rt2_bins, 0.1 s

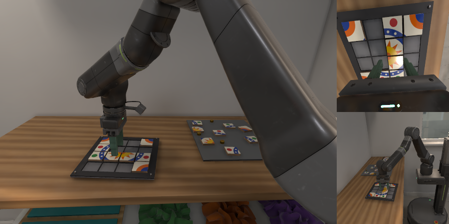R 493 406 52, 0 0 -100, -100 8 0, 57. Base. Camera -71 276 387, 94 -7 -34, -6 -100 3

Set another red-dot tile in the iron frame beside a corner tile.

0 135 112 129 128 128 129 123 128 128 128
